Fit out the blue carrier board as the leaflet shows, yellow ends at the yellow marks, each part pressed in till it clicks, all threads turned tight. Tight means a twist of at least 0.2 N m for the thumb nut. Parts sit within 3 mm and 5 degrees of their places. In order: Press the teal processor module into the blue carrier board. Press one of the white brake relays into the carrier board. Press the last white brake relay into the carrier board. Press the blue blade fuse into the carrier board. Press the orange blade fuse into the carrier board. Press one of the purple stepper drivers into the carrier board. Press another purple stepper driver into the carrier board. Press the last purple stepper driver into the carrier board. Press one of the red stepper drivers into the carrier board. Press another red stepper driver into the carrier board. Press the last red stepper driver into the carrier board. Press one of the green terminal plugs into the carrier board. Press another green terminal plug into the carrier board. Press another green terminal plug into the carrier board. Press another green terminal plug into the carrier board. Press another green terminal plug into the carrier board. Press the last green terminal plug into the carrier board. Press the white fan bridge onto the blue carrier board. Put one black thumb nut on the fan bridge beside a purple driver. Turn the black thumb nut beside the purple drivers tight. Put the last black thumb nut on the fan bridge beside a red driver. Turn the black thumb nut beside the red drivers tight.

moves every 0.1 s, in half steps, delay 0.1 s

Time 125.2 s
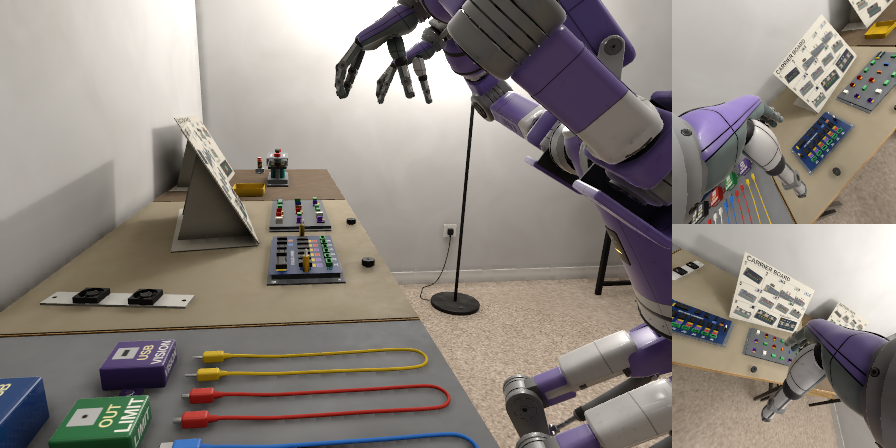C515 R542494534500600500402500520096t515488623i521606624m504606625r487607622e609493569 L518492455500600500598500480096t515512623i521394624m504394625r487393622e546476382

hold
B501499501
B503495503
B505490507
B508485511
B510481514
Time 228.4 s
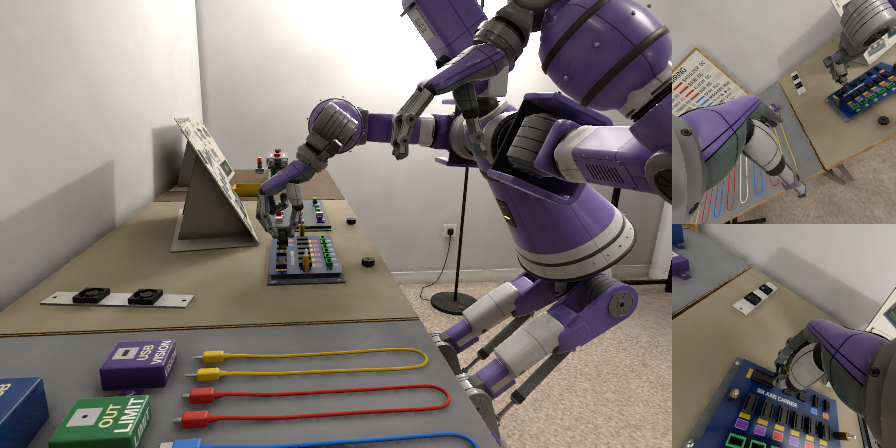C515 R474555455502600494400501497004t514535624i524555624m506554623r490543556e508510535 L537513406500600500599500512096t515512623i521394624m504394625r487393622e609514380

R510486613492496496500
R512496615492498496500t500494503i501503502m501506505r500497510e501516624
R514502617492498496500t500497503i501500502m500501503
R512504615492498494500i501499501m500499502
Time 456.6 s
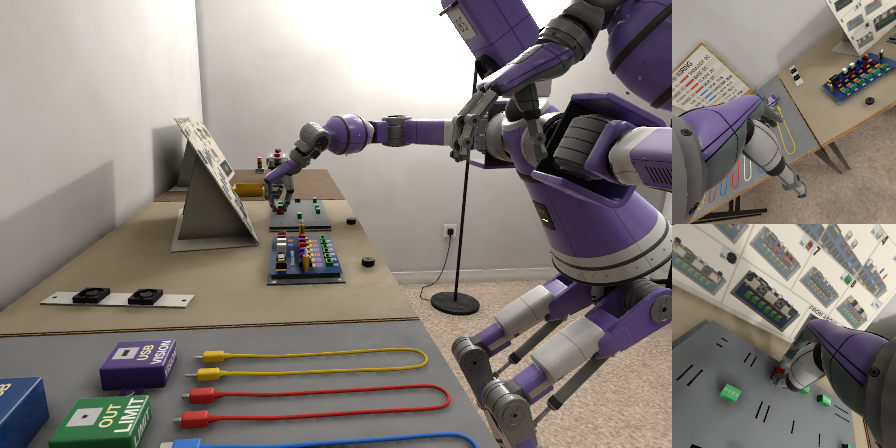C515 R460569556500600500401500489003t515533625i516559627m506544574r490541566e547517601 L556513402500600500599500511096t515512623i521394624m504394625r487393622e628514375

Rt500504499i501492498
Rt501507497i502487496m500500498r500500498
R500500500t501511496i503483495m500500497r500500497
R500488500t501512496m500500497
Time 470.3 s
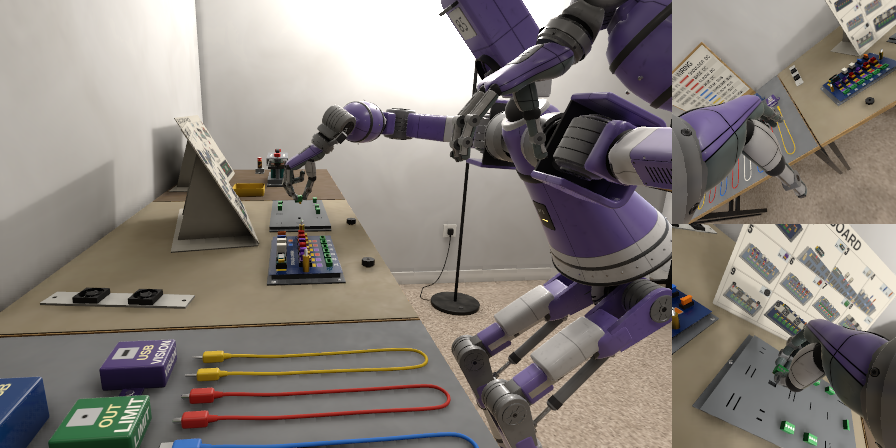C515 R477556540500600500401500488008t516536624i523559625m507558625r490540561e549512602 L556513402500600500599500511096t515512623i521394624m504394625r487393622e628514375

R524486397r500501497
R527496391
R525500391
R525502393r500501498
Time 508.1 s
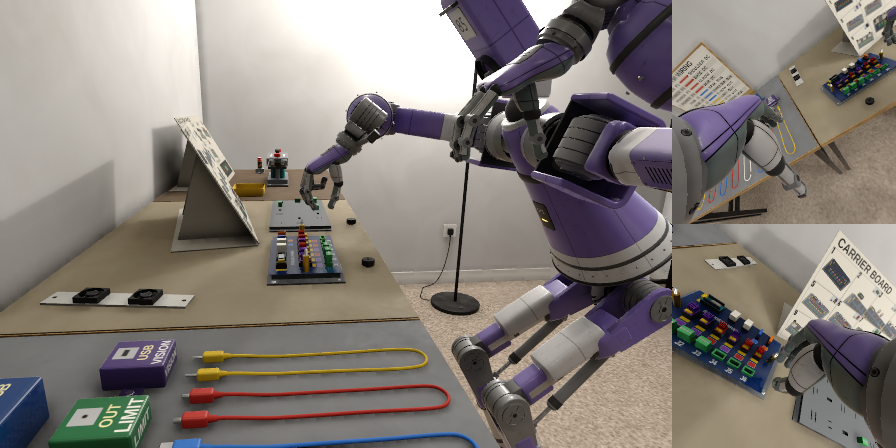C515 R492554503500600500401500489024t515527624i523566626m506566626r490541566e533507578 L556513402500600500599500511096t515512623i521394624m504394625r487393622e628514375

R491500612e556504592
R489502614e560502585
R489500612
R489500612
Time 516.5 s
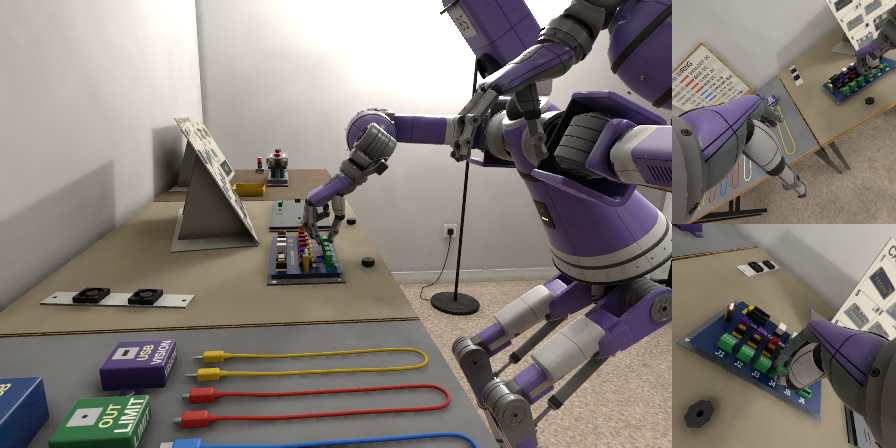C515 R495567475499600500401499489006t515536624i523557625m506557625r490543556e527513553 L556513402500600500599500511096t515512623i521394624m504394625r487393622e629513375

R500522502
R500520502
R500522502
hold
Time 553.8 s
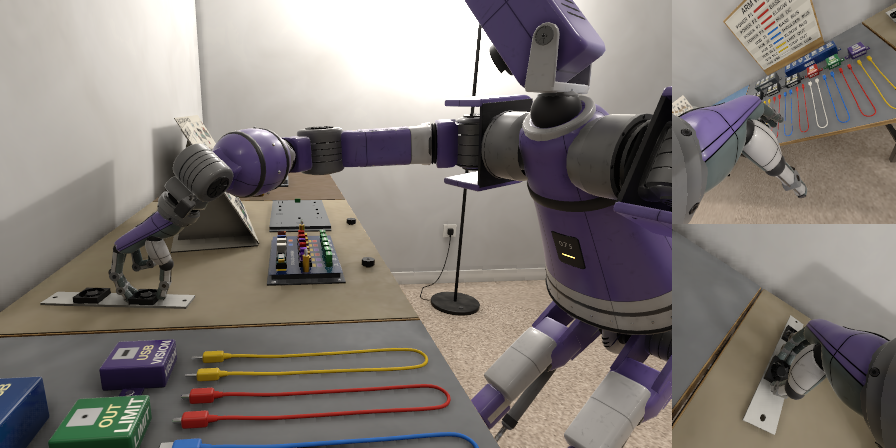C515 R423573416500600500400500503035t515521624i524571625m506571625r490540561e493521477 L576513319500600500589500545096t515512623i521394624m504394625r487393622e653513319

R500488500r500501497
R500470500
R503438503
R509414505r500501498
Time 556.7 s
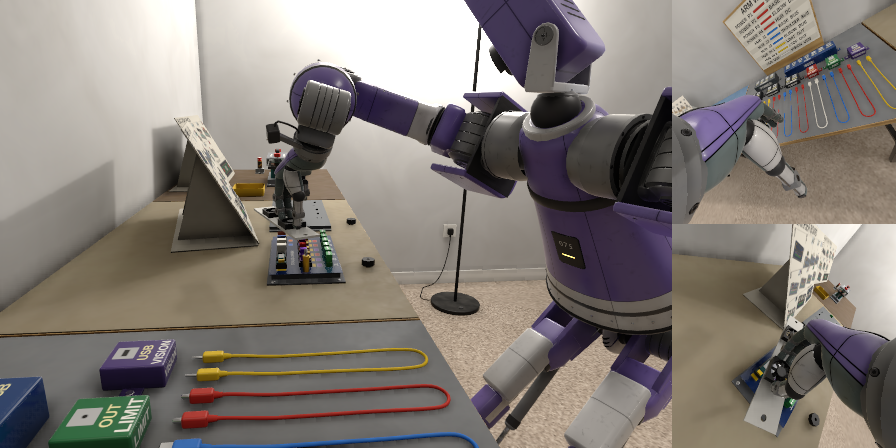C515 R481548445500600500455500590035t515521624i524571625m506571625r490543556e500491495 L576513319500600500590500544096t515512623i521394624m504394625r487393622e653513319

B472508444
B468509436
B466509433
B468509436
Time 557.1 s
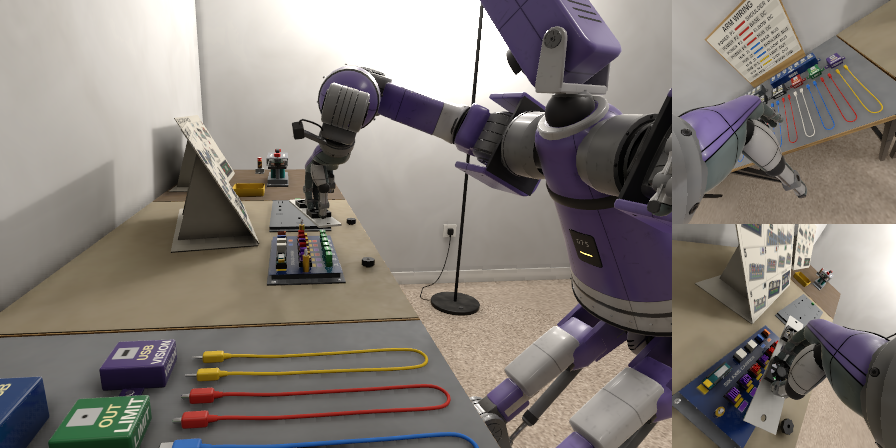C515 R494548467500600500470500595034t515521624i524571625m506571625r490543556e521491513 L569513328500600500595500530096t515512623i521394624m504394625r487393622e645513316

B472508444
B478507455
B486504472
B495501489
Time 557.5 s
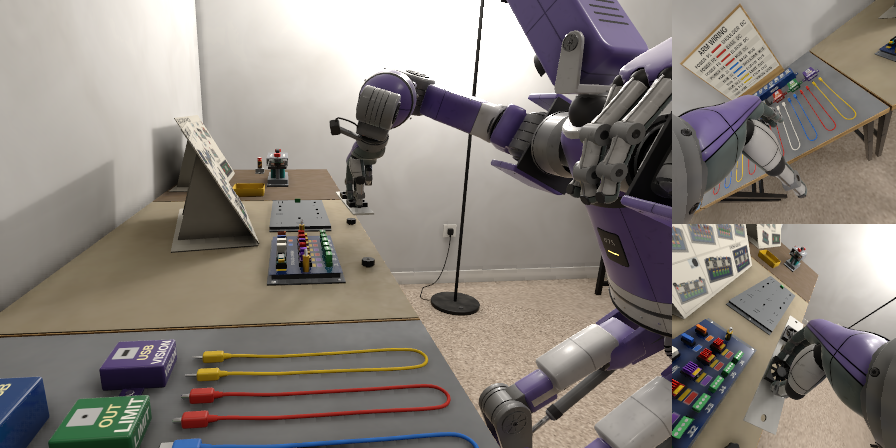C515 R515548490500600500487500599034t515521624i524571625m506571625r490543556e550491531 L563513340500600500599500512096t515512623i521394624m504394625r487393622e635513314

hold
hold
hold
hold
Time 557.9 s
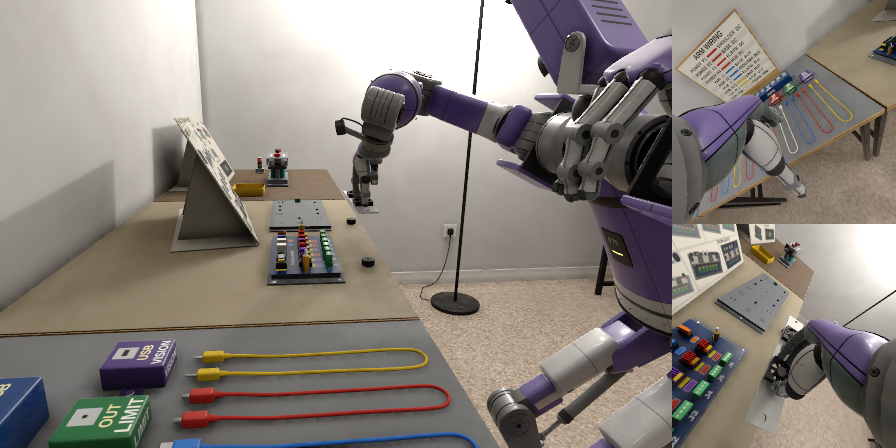C515 R515548491500600500488500599034t515521624i524571625m506571625r490543556e550491531 L562513341500600500599500511096t515512623i521394624m504394625r487393622e635513314

hold
hold
R490500489e495488487
R478500475e488478468
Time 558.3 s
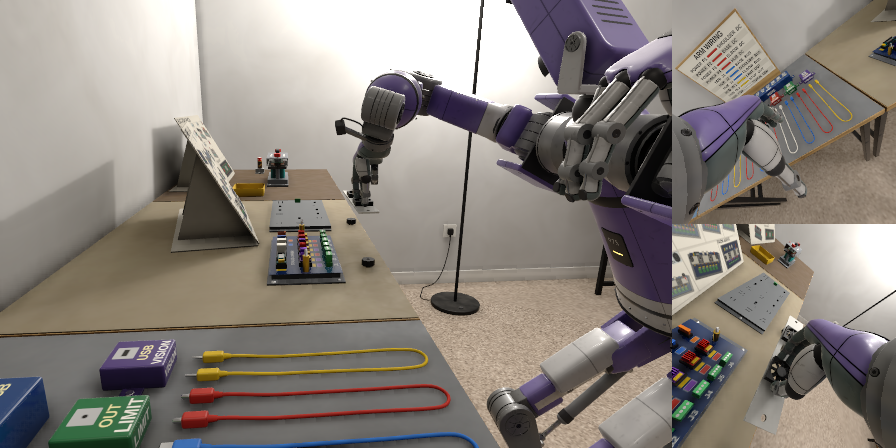C515 R515548491500600500488500599034t515521624i524571625m506571625r490543556e550491531 L563513341500600500599500511096t515512623i521394624m504394625r487393622e635513314

R458500456e474480445
R440502437e461492424
R429502423e464482408
R424502419e464490397
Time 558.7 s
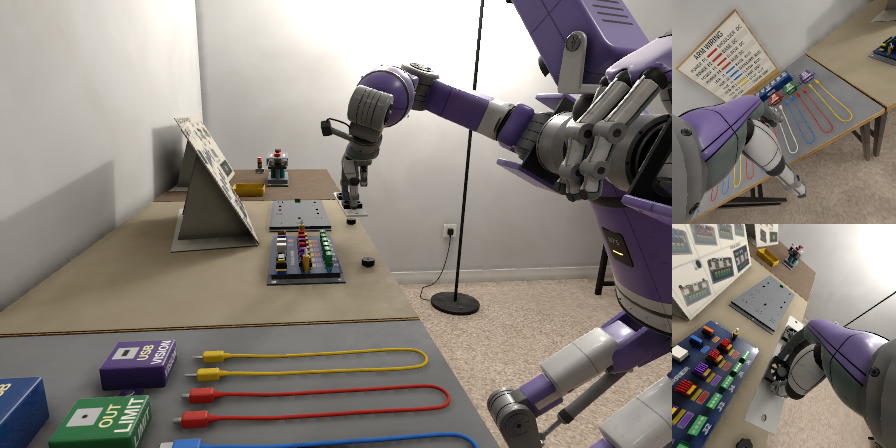C515 R507548482500600500488500599034t515521624i524571625m506571625r490543556e545487520 L563513341500600500599500511096t515512623i521394624m504394625r487393622e635513314

R425502422499500502500e468504399
R429510423
R440518437
R457526453499500502500
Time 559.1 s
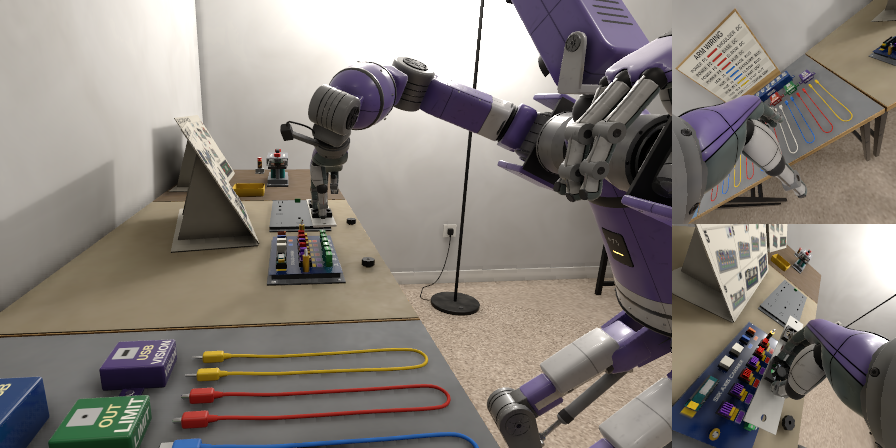C515 R491549465501600500489500599034t515521624i524571625m506571625r490543556e538488498 L563513341500600500599500511096t515512623i521394624m504394625r487393622e635513314

R476526474
R491522492
R496512498
R500504500
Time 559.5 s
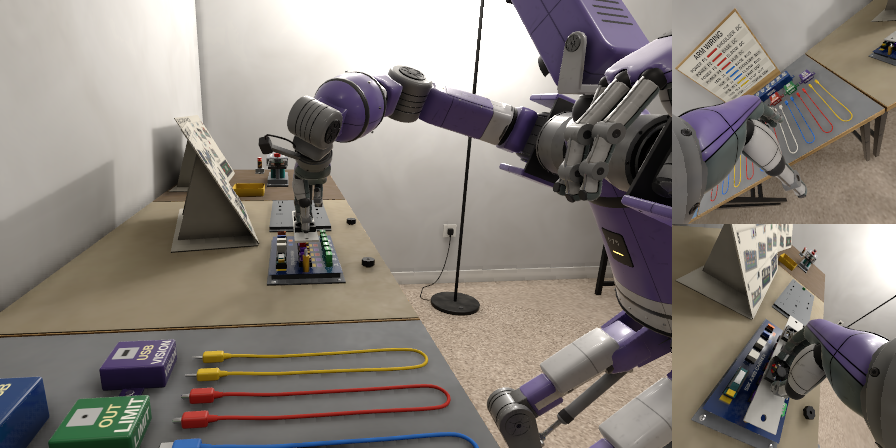C515 R485555459500600500489500599034t515521624i524571625m506571625r490543556e536493489 L563513341500600500599500511096t515512623i521394624m504394625r487393622e635513314

hold
hold
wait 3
R500502500
R500506500
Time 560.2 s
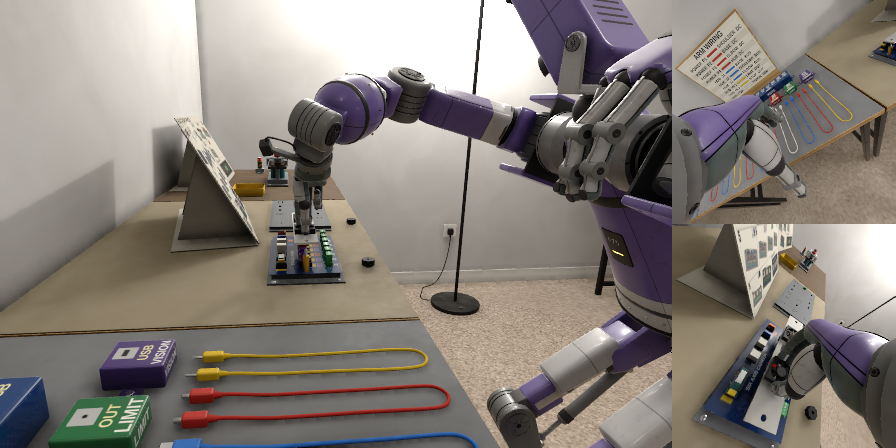C515 R485555459500600500489500599034t515521624i524571625m506571625r490543556e535493490 L563513341500600500599500511096t515512623i521394624m504394625r487393622e635513314

R498508499502502501500
R498506499
hold
hold
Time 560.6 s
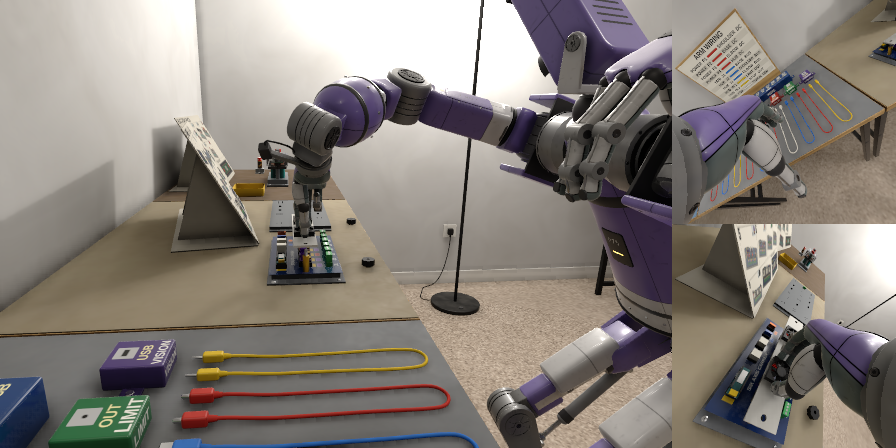C515 R485557459500600501490499599034t515521624i524571625m506571625r490543556e535494489 L563513341500600500599500511096t515512623i521394624m504394625r487393622e635513314

hold
hold
R500500500
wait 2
R500502500
R500504500
R500504500
R501504498
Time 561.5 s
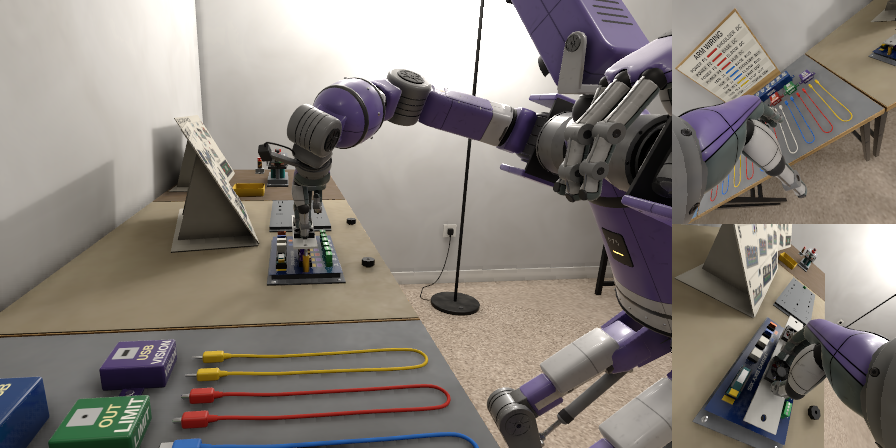C515 R485557459500600501490499599034t515521624i524571625m506571625r490543556e535494489 L563513341500600500599500511096t515512623i521394624m504394625r487393622e635513314

R503504499
R502502501
hold
R499500502
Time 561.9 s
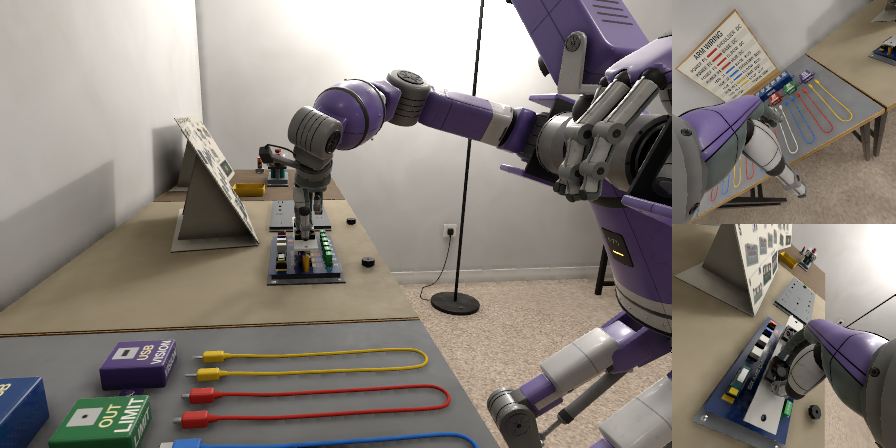C515 R485558459500600501490499599034t515521624i524571625m506571625r490543556e535494489 L563513341500600500599500511096t515512623i521394624m504394625r487393622e635513314

R497502501
R498502499t503522495
hold
R501502498
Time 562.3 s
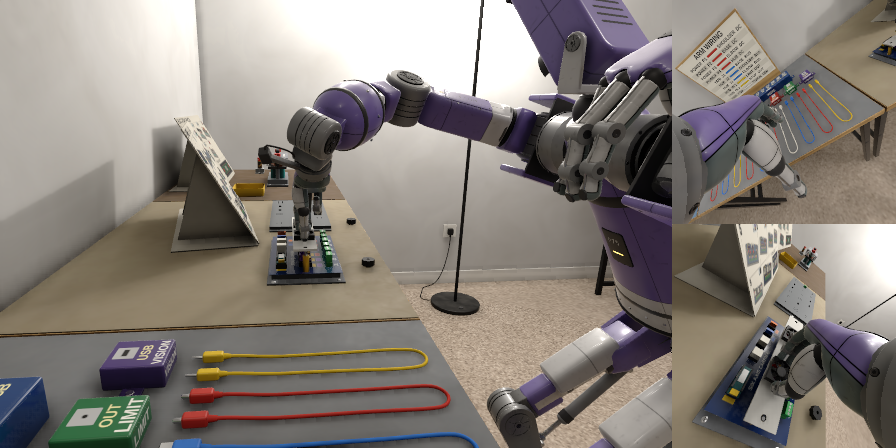C515 R485558459500600501490499599034t515521624i524571625m506571625r490543556e535495489 L563513341500600500599500511096t515512623i521394624m504394625r487393622e635513314

hold
R500504500
R500508500
R500510500
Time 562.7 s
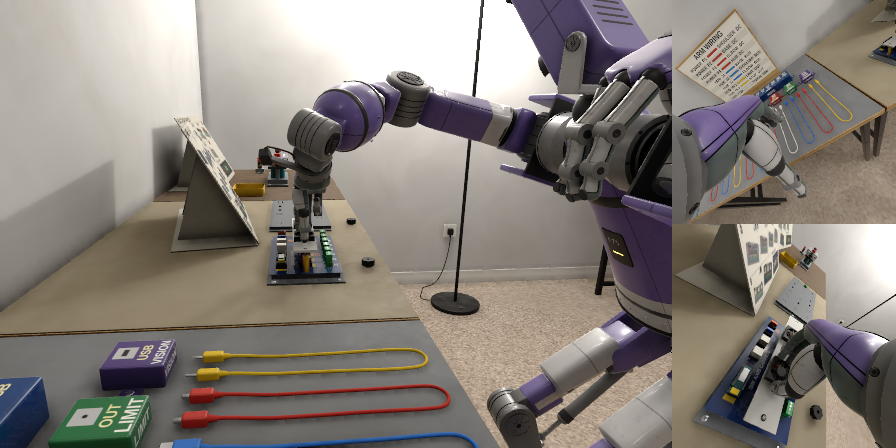C515 R485559459500600501490499599034t515521624i524571625m506571625r490543556e535495489 L563513341500600500599500511096t515512623i521394624m504394625r487393622e635513314

R500510500
R500508500
R500506500
hold
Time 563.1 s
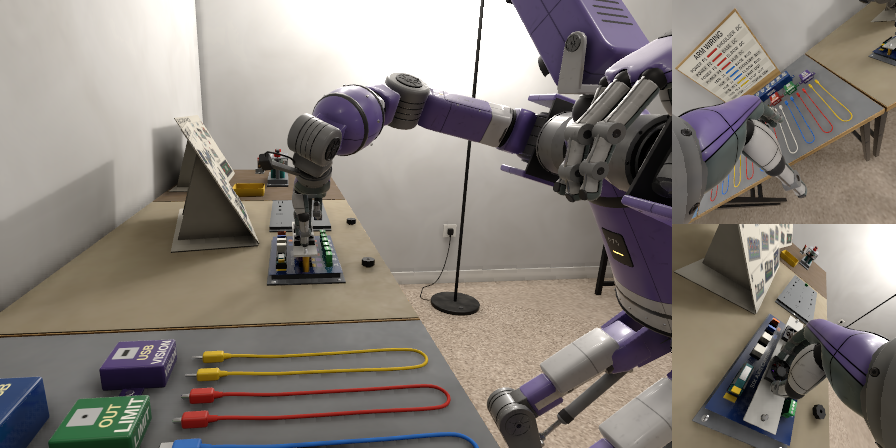C515 R485561459500600500490500599034t515521624i524571625m506571625r490543556e535496489 L563513341500600500599500511096t515512623i521394624m504394625r487393622e635513314

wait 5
R500502500t501511498i499494499m500495499
Rt500501500i500499500m500499500
Rt500499500i500501500m500501500
Rt500498500i500502500m500502500
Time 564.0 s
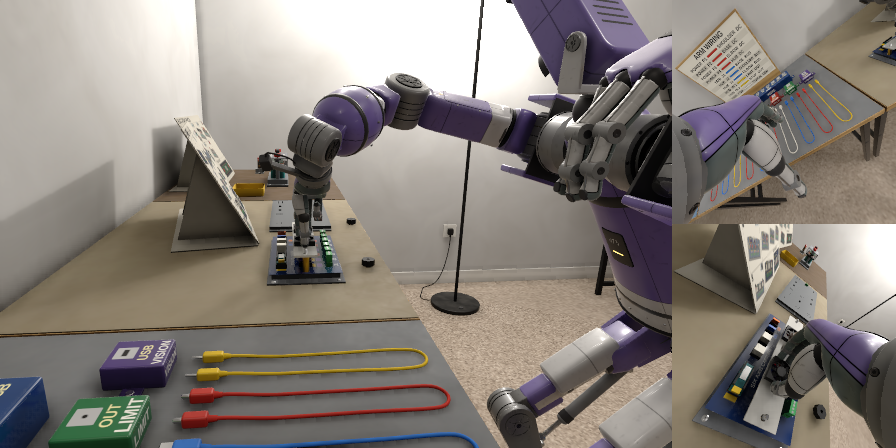C515 R485561459500600500490499599036t515521624i524571626m506571625r490543556e535496489 L563513341500600500599500511096t515512623i521394624m504394625r487393622e635513314

R500502500t500498500i500502500m500502500
Rt500497500i500503500m500503500
Rt500491500i500509500m500508500r500499504
Rt500491500i500510500r500497506
Rt501491500i500510499m500506500r500498508
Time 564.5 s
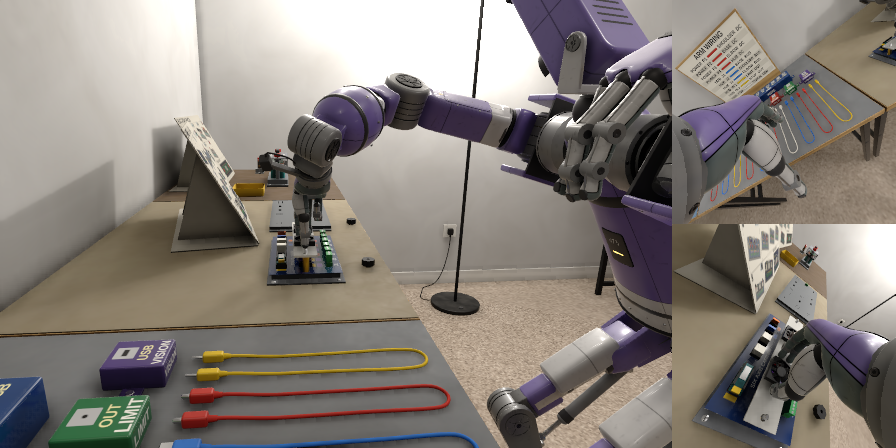C515 R485561459500600501490499599047t515515624i524578626m506578625r490542557e535496489 L563513341500600500599500511096t515512623i521394624m504394625r487393622e635513314

Rt501494500i500505499m500503500
R500500500i500499500m500503500r500500504
R500488500t501498500
R502472501t500502500m500501500r500500502
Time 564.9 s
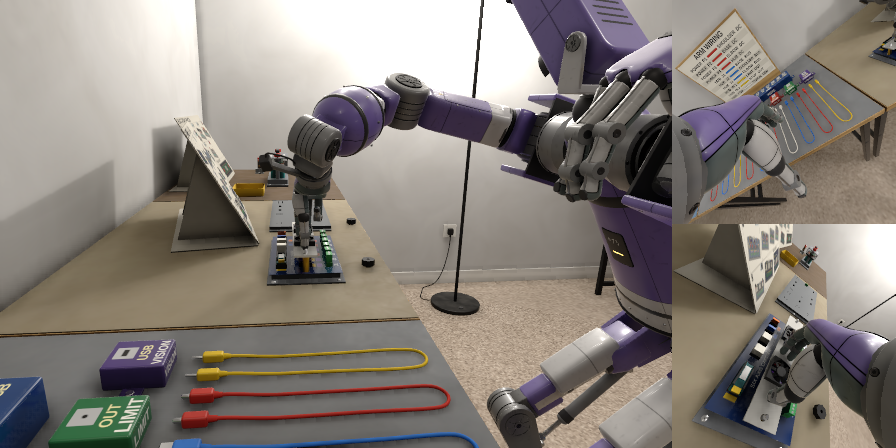C515 R485561459500600501490499599060t515508624i524584625m506582625r490540565e535496489 L563513341500600500599500511096t515512623i521394624m504394625r487393622e635513314

R513464501t500507500i500498500m500497500r500500501
R523464501498498499500t500514499i499496500m500493499r500500498
R523474501500490500500t500504500i500495500m500496500r500500501
R519486502500480500500t500504500i500495500m500495500r500500501
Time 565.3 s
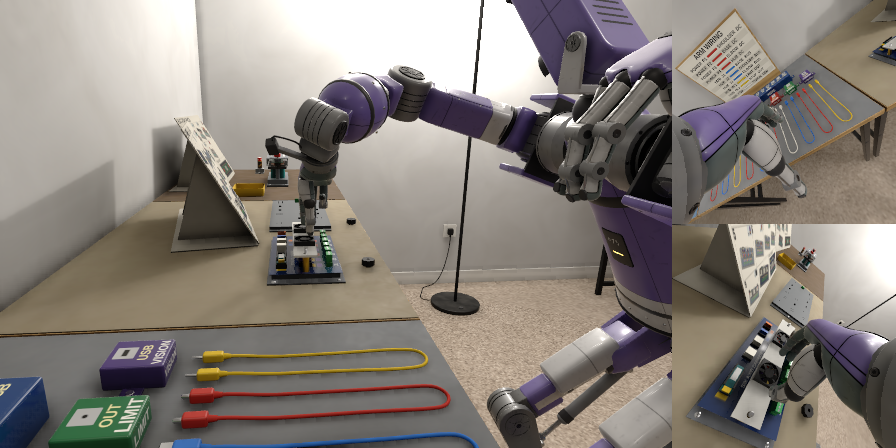C515 R488554459500600500488500599047t515517624i523580625m506578625r490540565e536492491 L563513341500600500599500511096t515512623i521394624m504394625r487393622e635513314

R515494500501470498500t499498501i500499500m500500501
R514496502501464498500t500508499i500497499m500497499r500500499
R514496502500462500500t500501500i500498500m500498500r500499500
R514496502500462500500t500504500i500497500r500500499
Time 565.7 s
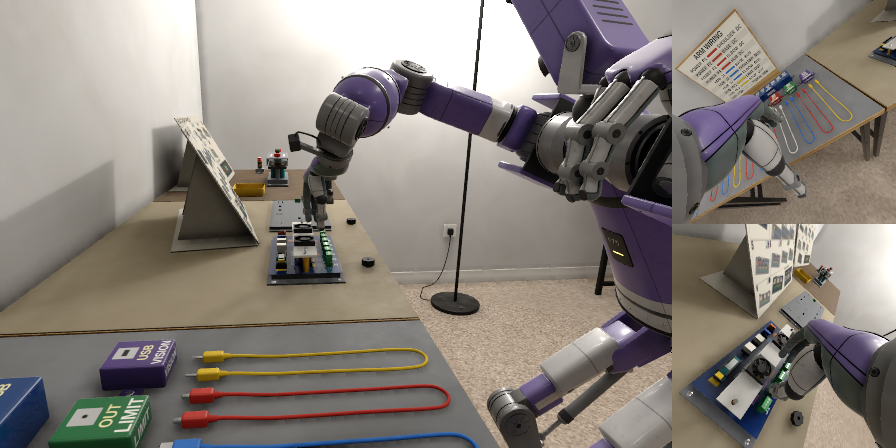C515 R492553459500600501466499594041t515519624i523576625m506576625r490540566e537489497 L563513341500600500599500511096t515512623i521394624m504394625r487393622e635513314

R515496500500462500500t501510498i500494499m500494499r500500498
R515498500498462499500t500502500i500499500m500499500r500501500
R515498500498460499500t500497500i500501500m500501500r500500501e515484535
R513498501500462500500e516484533
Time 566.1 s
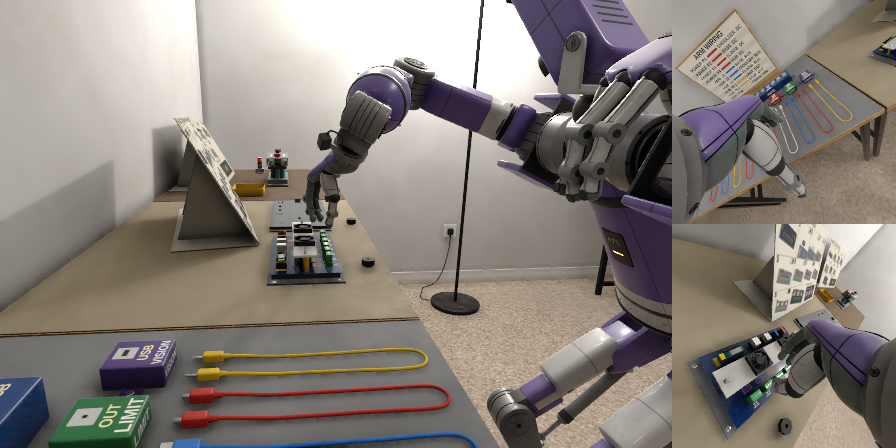C515 R495552459500600500440500580032t516525623i524572625m506572624r490540565e540486505 L563513341500600500599500511096t515512623i521394624m504394625r487393622e635513314

R514498502500462500500e514494534
R514500502501462498500
R514500502501462498500
R515500500500462500500e510518543
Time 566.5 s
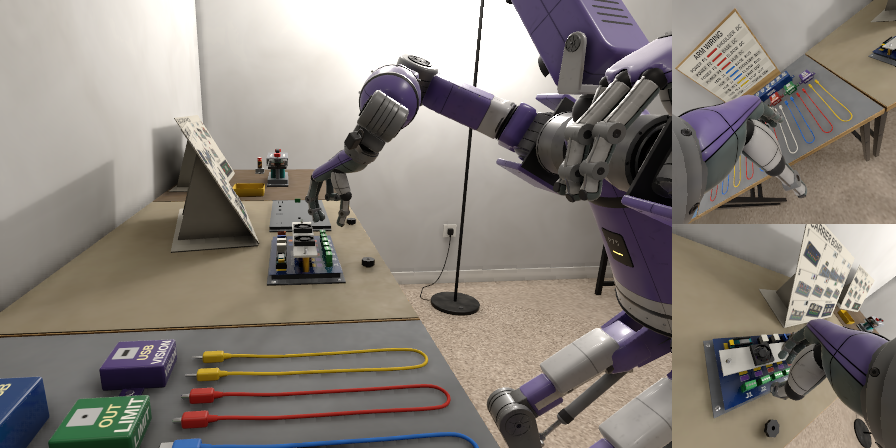C515 R498552459500600501420500560040t515519624i523574625m506574625r490540566e543485512 L563513341500600500599500511096t515512623i521394624m504394625r487393622e635513314

R515498500500462500500e510524548
R514500502500462500500
R514500502500462500500
R514500502500462500500
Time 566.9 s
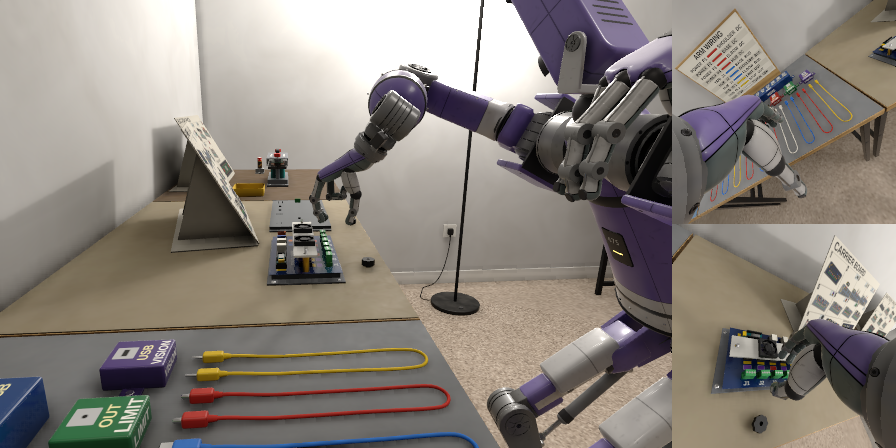C515 R501551460500600501406499535040t515519624i523574625m506574625r490540566e545488521 L563513341500600500599500511096t515512623i521394624m504394625r487393622e635513314

R514500502498462499500
R515502500498462499500
R515502500500462500500
R515502500500462500500
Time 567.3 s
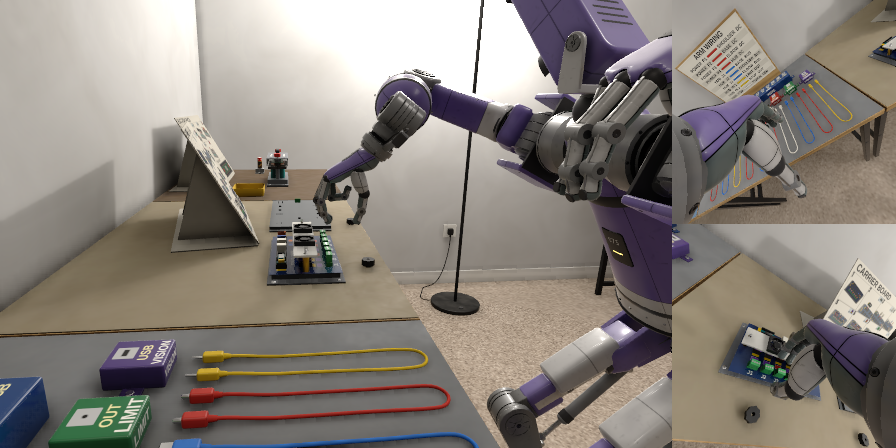C515 R504552460499600500400499507040t515519624i523574625m506574625r490540566e549490529 L563513341500600500599500511096t515512623i521394624m504394625r487393622e635513314

R514502502500462500500e518530538
R514502502498462499500
R513504501499462497500
R514504502501462498500
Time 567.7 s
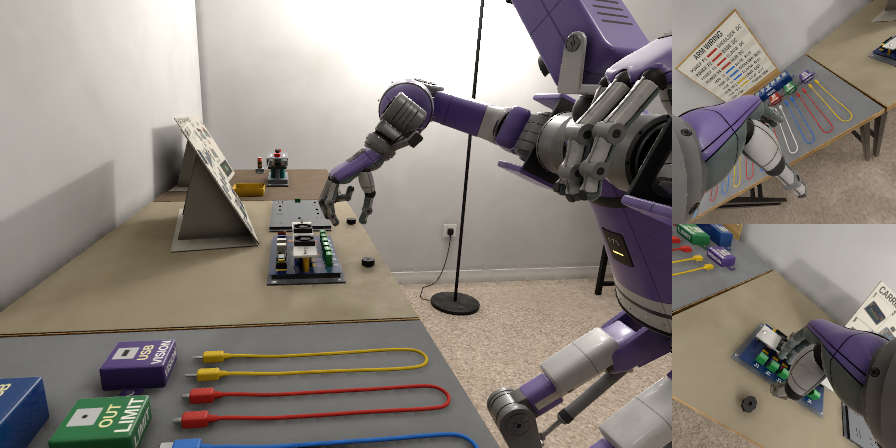C515 R507552460499600500402500479040t515519624i523574625m506574625r490540566e553495537 L563513341500600500599500511096t515512623i521394624m504394625r487393622e635513314

R514504502500462500500
R514506502500462500500
R513506501500460500500
R513506501498462499500
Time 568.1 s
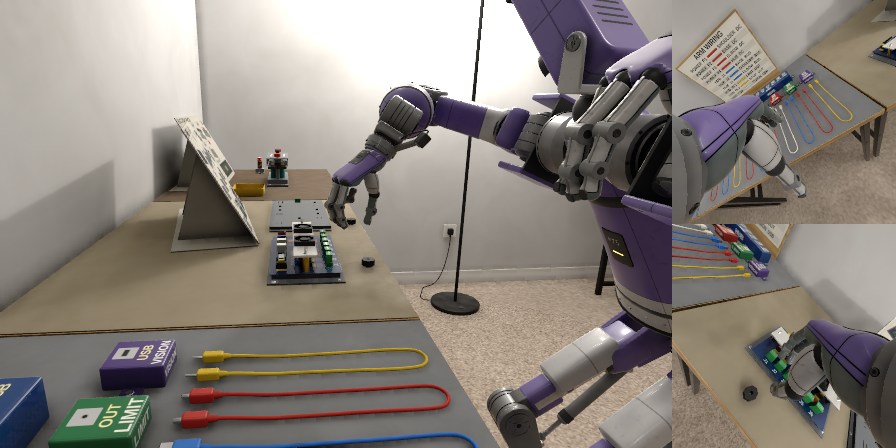C515 R511553460500600501412500452040t515519624i523574625m506574625r490540566e558498542 L563513341500600500599500511096t515512623i521394624m504394625r487393622e635513314

R513506501498462499500
R513510501500464500500e512506512
R517516501500474500500
R519524502500484500500
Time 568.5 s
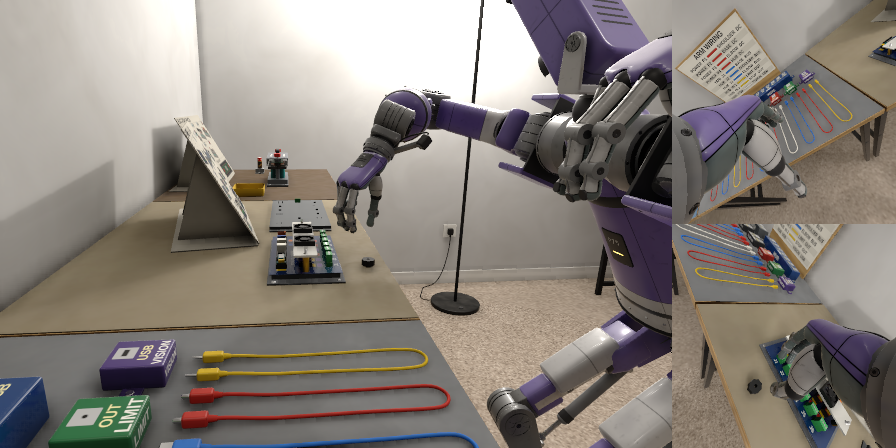C515 R513555460499600500428500431040t515519624i523574625m506574625r490540566e561500546 L563513341500600500599500511096t515512623i521394624m504394625r487393622e635513314

R521540502
R517550501
R511544500
R504528500
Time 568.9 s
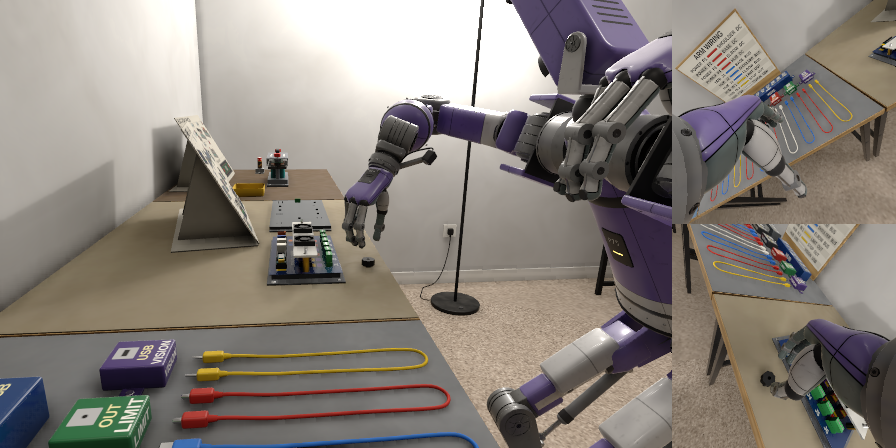C515 R517564461500600500431500427040t515519624i523574625m506574625r490540566e562504547 L563513341500600500599500511096t515512623i521394624m504394625r487393622e635514314

R500512500
hold
R500500500
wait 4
R500510500
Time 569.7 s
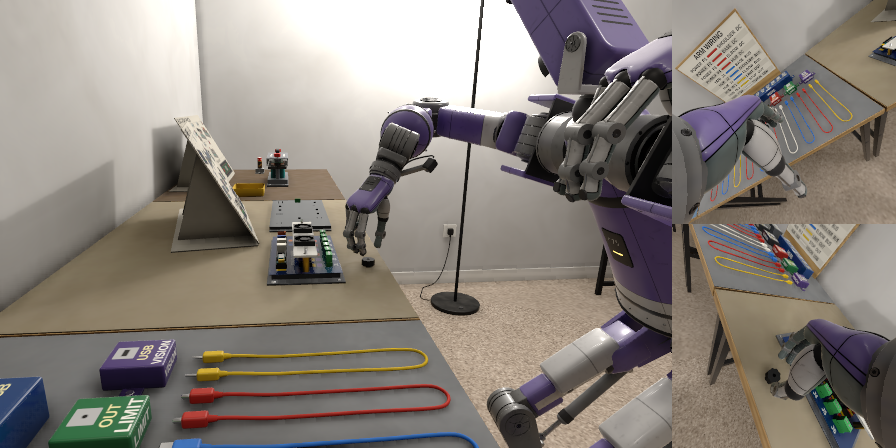C515 R517566461500600500431500428040t515519624i523574625m506574625r490540566e561506548 L563513341500600500599500511096t515512623i521394624m504394625r487393622e635513314

R498518499
R498524499
R500526500
R500522500
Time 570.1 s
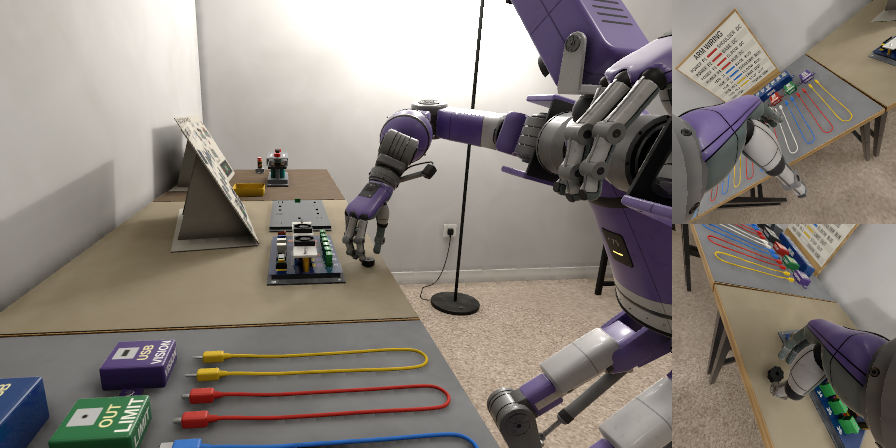C515 R517570461500600500431500428040t515519624i523574625m506574625r490540566e561507547 L563513341500600500599500511096t515512623i521394624m504394625r487393622e635513314

R500516500t500502500i500498500m500498500
R500510500t500505500i500496500m500496500
hold
R500502500t500504500i500496500m500496500
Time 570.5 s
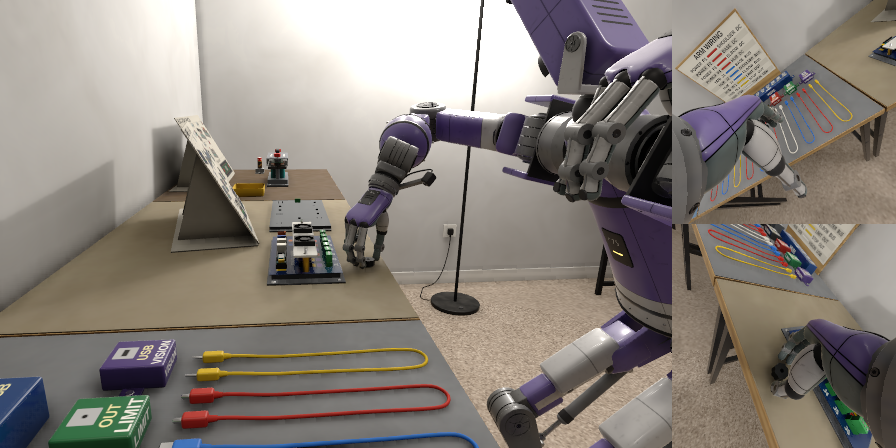C515 R517573461500600500431500428035t515522624i523572625m506572625r490540566e560509547 L563513341500600500599500511096t515512623i521394624m504394625r487393622e635514314

R500502500t500503500i500496500m500496500
R500502500t500503500i500496500m500496500e497490497
Rt500503500i500496500m500496500e499492497
Rt500503500i500496500m500496500
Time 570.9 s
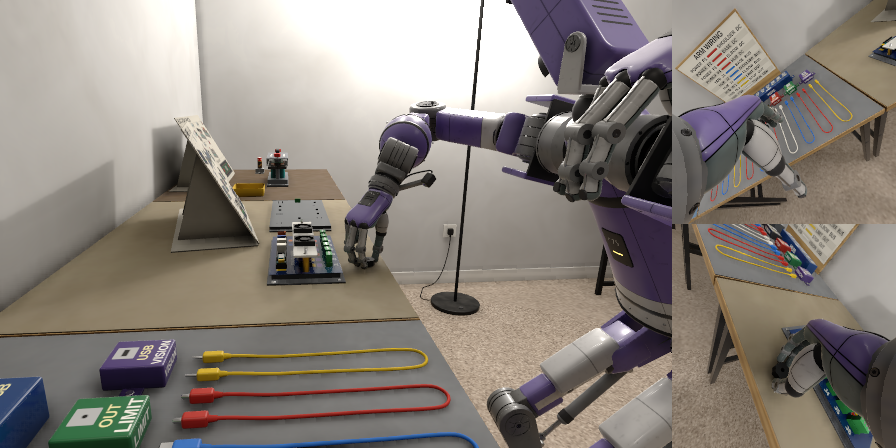C515 R517573461499600500431500428026t515526624i523567625m506567625r490540566e560508547 L563513341500600500599500511096t515512623i521394624m504394625r487393622e635513314

Rt500503500i500496500m500496500
Rt499504500i500496500m500496500
Rt499499500i500501500m500496500
Rt499500500i500499500m500501500
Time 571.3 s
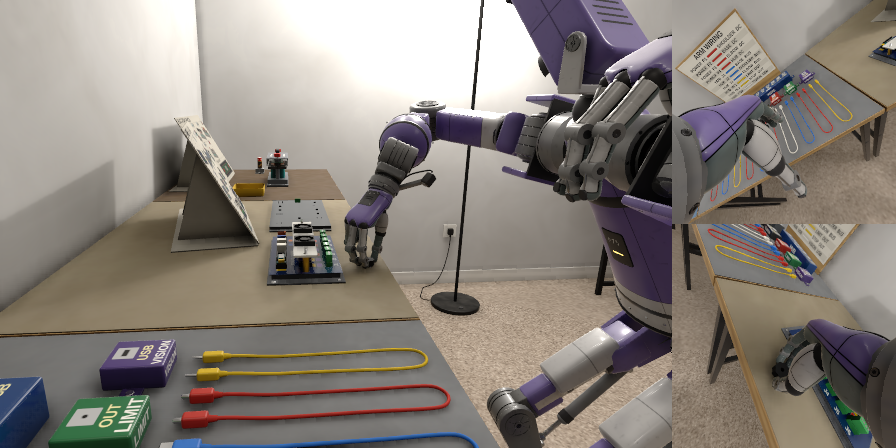C515 R517573461499600500431500428021t515528624i524564625m506563625r490540566e560508547 L563513341500600500599500511096t515512623i521394624m504394625r487393622e635513314

Rt501506498i500497499m500499499r500500499
Rt501512497i499494498m500497498r500500497
Rt501507498i499497499m500498499
Rt500506499i499496499m500497499r500500497
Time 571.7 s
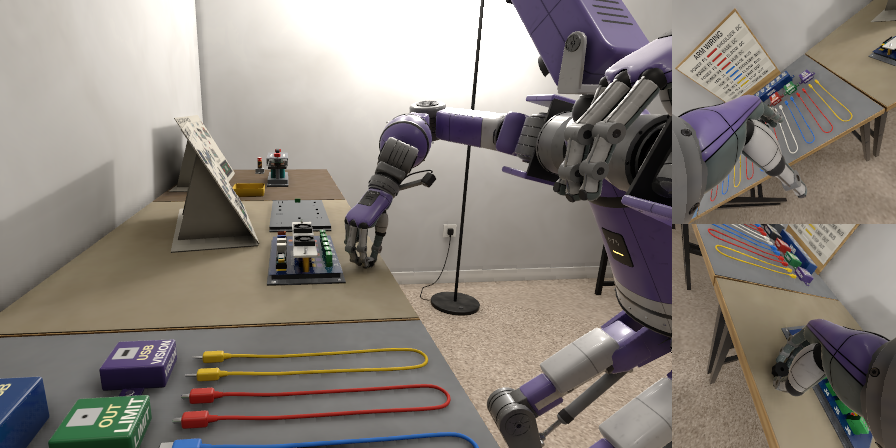C515 R517573461499600500431500428019t515529624i524563625m506562624r490540564e560508547 L563513341500600500599500511096t515512623i521394624m504394625r487393622e635513314

Rt501507499i499495499r500500497
R500498500t501509498i499494499m500496499
R500490500r500500497
R500478500t501510497i500493498m500496499r500500497
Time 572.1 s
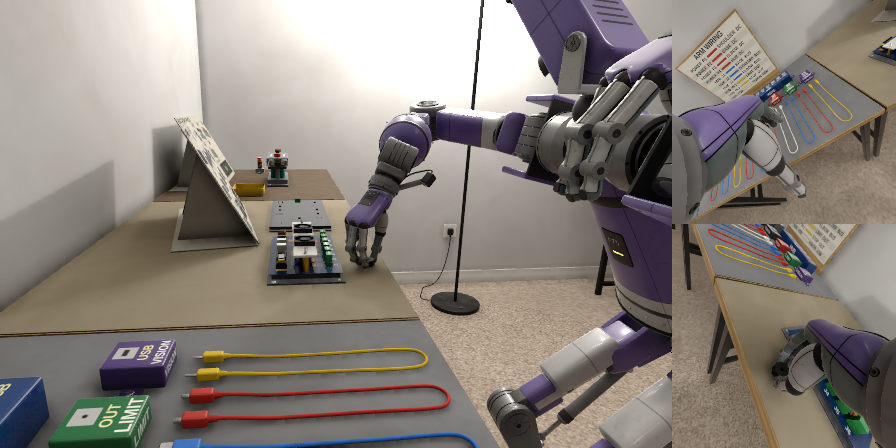C515 R517573461500600500431500428018t515529624i523563625m506562624r490540561e560508547 L563513341500600500599500511096t515512623i521394624m504394625r487393622e635513314

R500456500
R500436500t501510498r500501497
R500428500
R500426500
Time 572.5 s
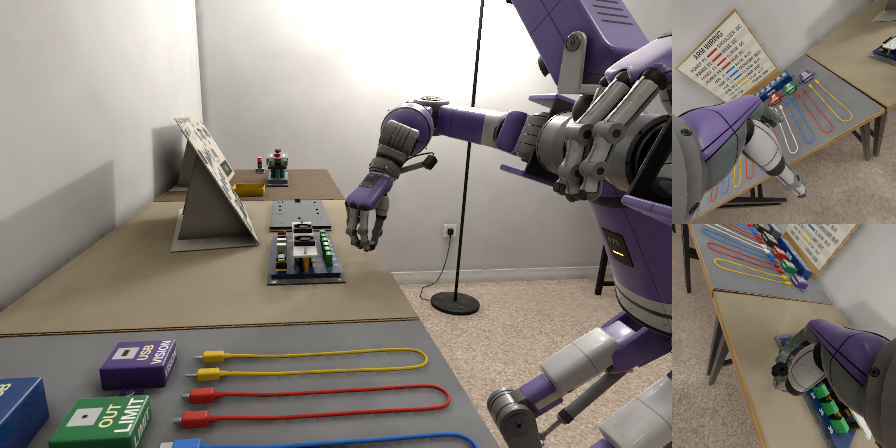C515 R517562461499600500431500428018t515529624i524563625m506562625r490541557e562505548 L563513341500600500599500511096t515512623i521394624m504394625r487393622e635513314

R500436500r500501499
R500450500e505476498
R500466500e503480497
R500480500r500501500
